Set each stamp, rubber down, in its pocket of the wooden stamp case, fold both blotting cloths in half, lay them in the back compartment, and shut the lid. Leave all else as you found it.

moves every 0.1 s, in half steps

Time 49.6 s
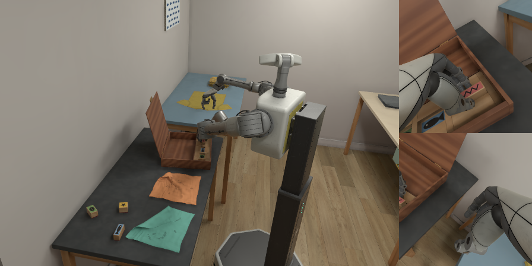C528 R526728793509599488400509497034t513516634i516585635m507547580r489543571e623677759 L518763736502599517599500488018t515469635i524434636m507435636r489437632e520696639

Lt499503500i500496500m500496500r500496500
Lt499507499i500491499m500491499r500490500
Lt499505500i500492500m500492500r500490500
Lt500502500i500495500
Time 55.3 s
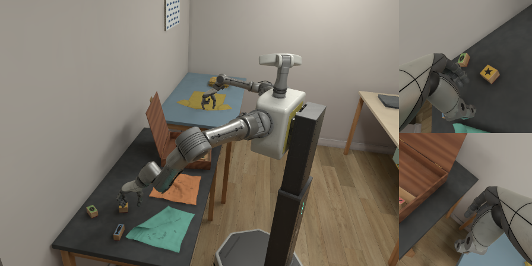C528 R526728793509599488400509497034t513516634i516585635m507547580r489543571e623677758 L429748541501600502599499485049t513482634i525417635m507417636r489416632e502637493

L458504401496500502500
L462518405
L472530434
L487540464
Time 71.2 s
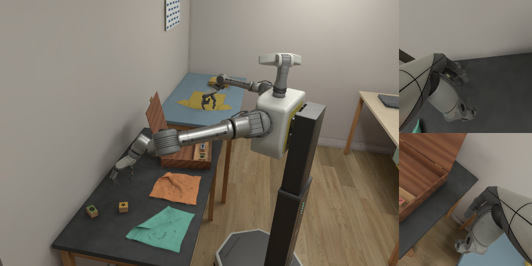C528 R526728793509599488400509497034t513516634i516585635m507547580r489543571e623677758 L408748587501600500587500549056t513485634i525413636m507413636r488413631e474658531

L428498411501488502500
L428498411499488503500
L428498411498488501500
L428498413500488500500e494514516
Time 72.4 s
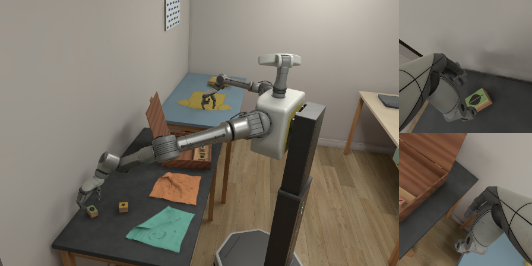C528 R526728793509599488400509497034t513516634i516585635m507547580r489543571e623677759 L378756552500600500577500564056t513485634i525413636m507413636r488413631e474667536

hold
hold
hold
L505498502
hold
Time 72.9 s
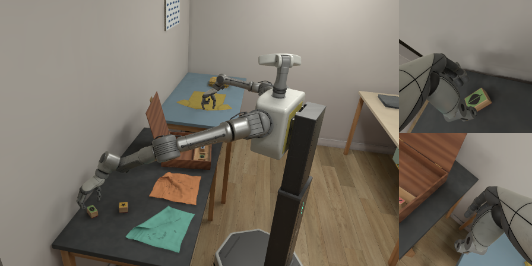C528 R526728793509599488400509497034t513516634i516585635m507547580r489543571e623677759 L379756553500600500577500564056t513485634i525413636m507413636r488413631e474667536

hold
L502500499t500497500m500501500
L502514499t501496500i500504500m500504500r500504500
L501530502t500495500i500502500m500501500
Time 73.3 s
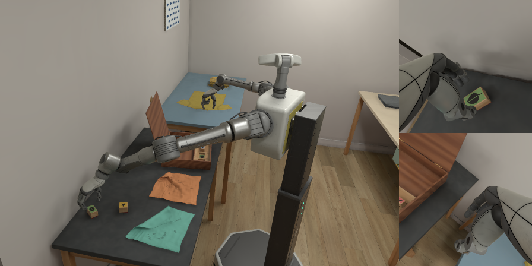C528 R526728793509599488400509497034t513516634i516585635m507547580r489543571e623677759 L378758553500600500577500564053t513483634i525413636m507414636r488413631e474668536

L501540502t501490499i499505500m500502500
L501542502t500499500i500502500m500502500
L502538499t500497499i500503499m500503499
L500530500t499504500i500501500m500502500
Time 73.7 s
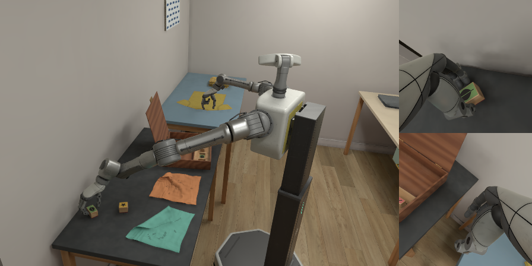C528 R526728793509599488400509497034t513516634i516585635m507547580r489543571e623677759 L378767553500600500577500564044t514478634i525418635m507417635r488416631e474675541

L502516499
Li500499500
hold
L504498498t500499500i500502500m500502500r500502500
Lt501496500i500504500m500506499r500505500
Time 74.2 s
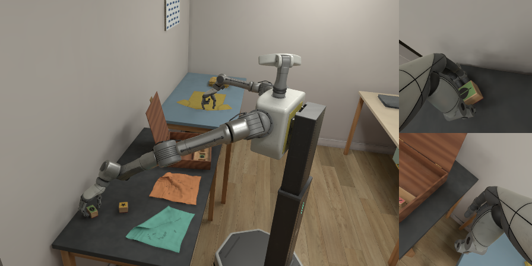C528 R526728793509599488400509497034t513516634i516585635m507547580r489543571e623677759 L378769553500600500577500564046t514480634i525418635m507418636r488417631e474677542

hold
Lt501496500i500505500m500505500r500505500
Lt501497500i500504500m500504500r500505500
Lt500497500i500504500m500504500r500505500
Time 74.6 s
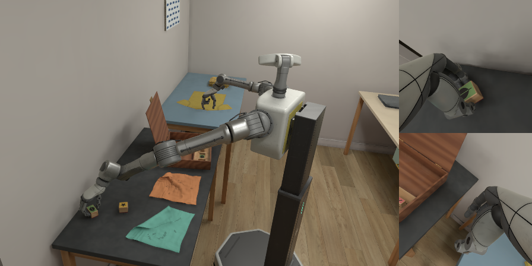C528 R526728793509599488400509497034t513516634i516585635m507547580r489543571e623677759 L378769553500600500577500564035t514476634i525424635m507425635r489424631e474677542

Lt500497500i500504500m500505500r500505500
Lt501497500i500504500m500505500r500505500
Lt500501500i500504500m500499500r500505500
Lt500496500i500501500m500500499
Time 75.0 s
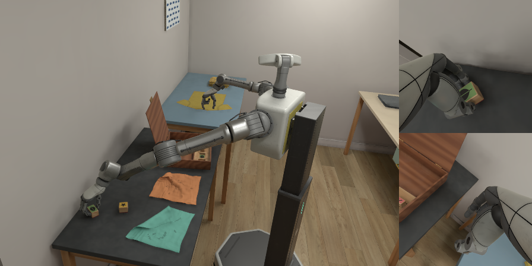C528 R526728793509599488400509497034t513516634i516585635m507547580r489543571e623677759 L378769553500600500577500564032t514476634i525427635m507427636r489428631e474677542

Lt501488498i500503499m500502499r500501500
Lt502481496i499506498m500505499r500502499
L502494499t502481495i499508498
L502474499t502482496i499510498m500506499e494482502
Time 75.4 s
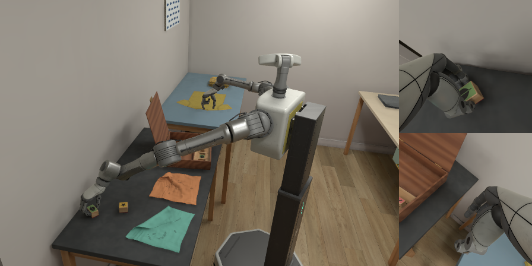C528 R526728793509599488400509497034t513516634i516585635m507547580r489543571e623677759 L378768553500600500577500564030t515473634i525427635m507427635r488428631e474677542

L502448499t501483496
L507418501t501483496
L515406511500502500500t501482496
L537418532500506500500t501482496
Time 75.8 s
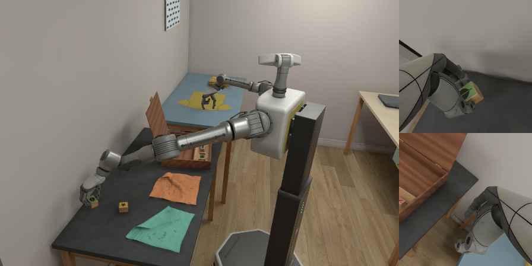C528 R526728793509599488400509497034t513516634i516585635m507547580r489543571e623677759 L379752555499600500578501563030t515474634i525427636m507428636r488428631e474666535

L558444556501510497500t501482496e505446470
L574472571501512497500t501482496
L579488579501512497500t501482496
L582498580501512497500t501482496
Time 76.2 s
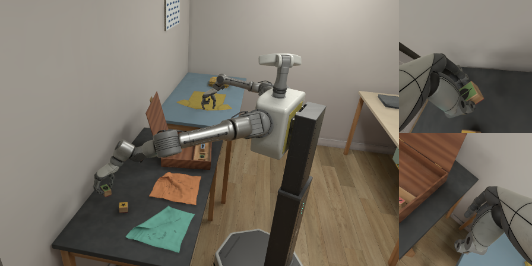C528 R526728793509599488400509497034t513516634i516585635m507547580r489543571e623677759 L392747568499600500582501557030t515474634i525427636m507428636r488428631e475657528

L581498578501512497500t501482496
L582498580502512499500t501482495e494500511
L583500582500514500500t501482495e494500516
L581500583499514498500t501482495e490504524
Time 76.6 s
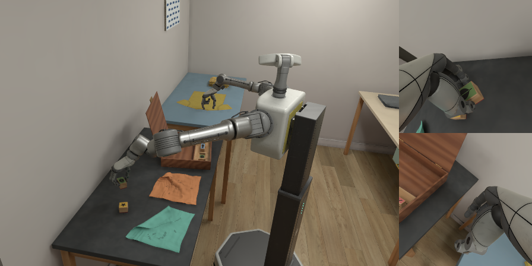C528 R526728793509599488400509497034t513516634i516585635m507547580r489543571e623677759 L411747586499600500588501548030t515474634i525427636m507428636r488428631e475656528

L580500581501514497500t501482496m499506498e489508526
L581500578501512497500t501482496e490512528
L582500580499512498500t501482496e488516538
L582500580499512498500t501482496m500506498e486516543
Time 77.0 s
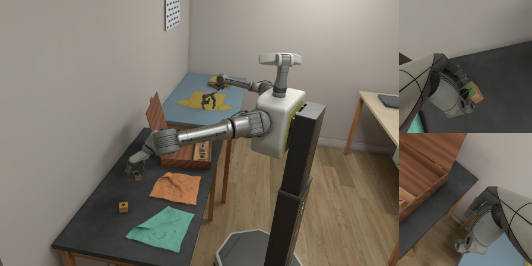C528 R526728793509599488400509497034t513516634i516585635m507547580r489543571e623677758 L428747603500600500591501541030t515474634i525427636m506428635r488428631e473658534

L581500578502514499500t501482496e485518547
L579498579502514499500t501482496e486518549
L579496579499512498500t501482495e487520556
L581498578499512498500t501482495e487522562
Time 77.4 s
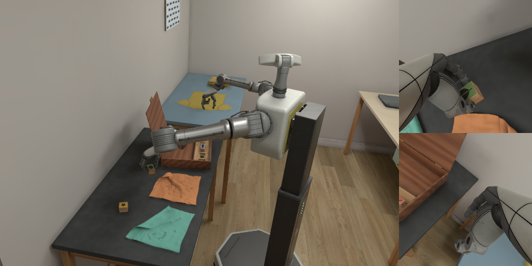C528 R526728793509599488400509497034t513516634i516585635m507547580r489543571e623677759 L444747620500600500595500532030t515474634i525427636m506428635r488428631e471662543

L579498579500512500500t501482495e489522566
L579498577500512500500t501482496e491524571
L579498577499512498500t501482496e493522577
L581498578501514497500t501482496e498524581
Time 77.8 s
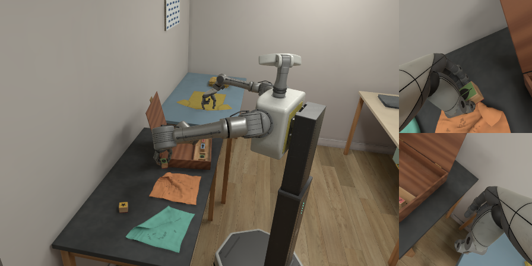C528 R526728793509599488400509497034t513516634i516585635m507547580r489543571e623677759 L461746636500600500597500523030t515474634i525427636m506428635r488428631e469667558

L581498578502514499500t501482496e501526580
L580498577500512500500t501482496e505526583
L578498576500512500500t501482495e510524589
L578498576500512500500t501482495e513522588
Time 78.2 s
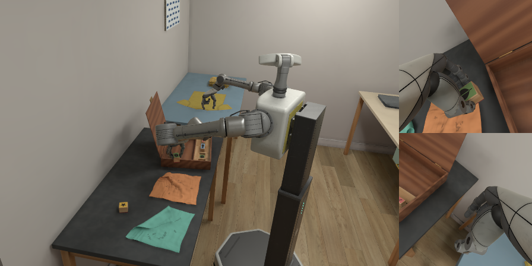C528 R526728793509599488400509497034t513516634i516585635m507547580r489543571e623677759 L477746653500600500599500514030t515474634i525427636m506428635r488428631e470672575

L579498577502514499500t501482495e519520590
L579498577502514499500t501482496e524518592
L578498576502512499500t501482496e528516592
L580498575501512497500t501482496e535518592
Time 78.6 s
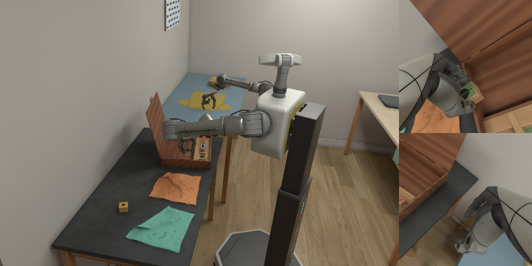C528 R526728793509599488400509497034t513516634i516585635m507547580r489543571e623677759 L494746669500600500600500505030t515474634i525427636m506428635r488428631e475675594

L580496577500514500500t501482496e538514590
L579496577500514500500t500482495e542510589
L577502574502512499500t500482495e547512584
L567518565502510499500t500482495r500502500e548520571
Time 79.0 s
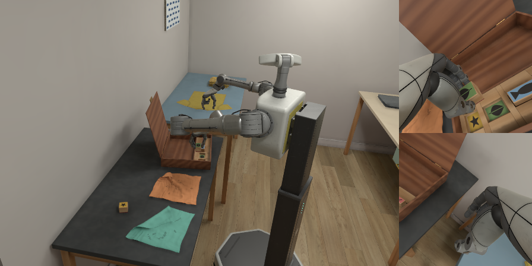C528 R526728793509599488400509497034t513516634i516585635m507547580r489543571e623677759 L508747684500600500600500497030t515474634i525427636m506428635r488428631e484678612

L555536553502508499500t500482496e546526557
L531546528502506499500t500482496
L511544506t500482496r500503499
L500528496t500482495
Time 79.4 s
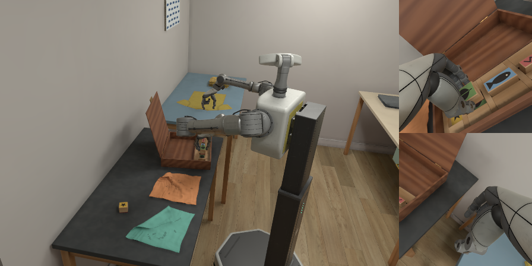C528 R526728793509599488400509497034t513516634i516585635m507547580r489543571e623677759 L516756691500600500600500493030t515474634i525427636m506428635r488428632e491683620

Lt500482495
Lt500482495
Lt500482495
Lt500482496
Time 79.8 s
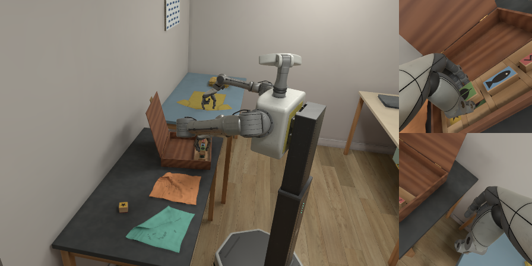C528 R526728793509599488400509497034t513516634i516585635m507547580r489543571e623677759 L516757691500600500600500493030t515474634i525427636m506428635r488428632e491684619

Lt500482496
L498498494t500482496
Lt500482495
Lt500482495
L500498496t500482495m500506497
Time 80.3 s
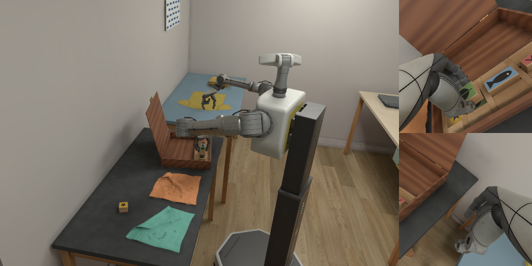C528 R526728793509599488400509497034t513516634i516585635m507547580r489543571e623677759 L515757691501600500600500493030t515474634i525427636m506428635r488429632e491684619

Lt500482495
Lt500482496
L501500497t500482496m500506498
L500506496499504503500t500482495
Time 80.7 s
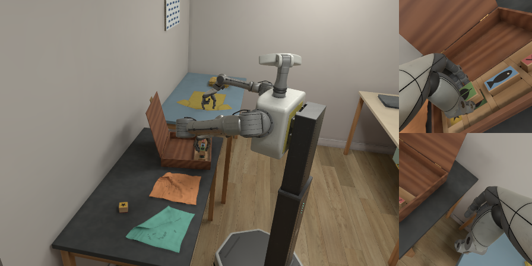C528 R526728793509599488400509497034t513516634i516585635m507547580r489543571e623677759 L515757691500600500600500492030t515474634i525428636m507428635r488429631e490684619

L499512494499506503500t500482495
L500516496t500482495
L500518496t500482496
L501518497t500482496
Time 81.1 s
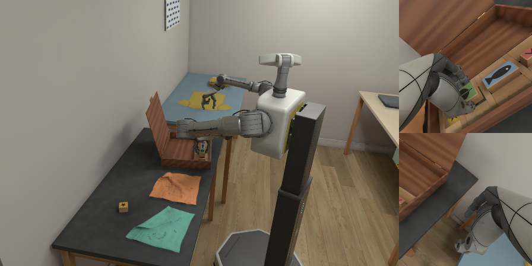C528 R526728793509599488400509497034t513516634i516585635m507547580r489543571e623677759 L515761690499600500599501490030t515474634i525428636m507428635r488429631e491686618

L501516497t500482496
L501514497t500482495e503502503
L501508497t500482495
L501502497t500482495
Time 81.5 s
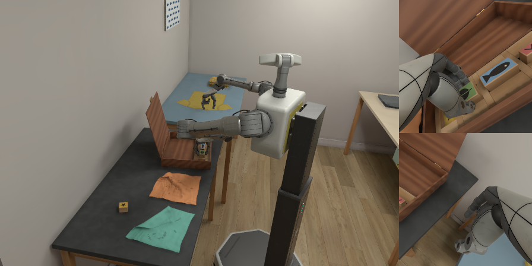C528 R526728793509599488400509497034t513516634i516585635m507547580r489543571e623677759 L515763690499600500599501490030t515474634i525428636m507428635r488429631e492687619

Lt500482495
Lt500482496
Lt500482496
Lt500490498i499505499m500503499r500501500
Lt500499500i500501500m500501500r500501500
Lt500501500i500499500m500499500r500499500
hold
Lt500500499i500499500m500499500r500498500
Lt500501500i500499500m500499500
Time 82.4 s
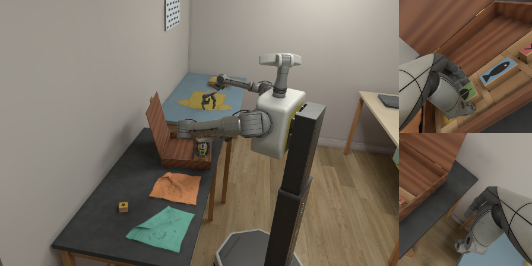C528 R526728793509599488400509497034t513516634i516585635m507547580r489543571e623677759 L515764690499600500599501490034t514476634i525426636m507427635r488427632e492687619

Lt499504500i500495500m500495500r500495500
Lt499507500i500492500m500493500r500491500
Lt499504500m500493500
Lt500501500
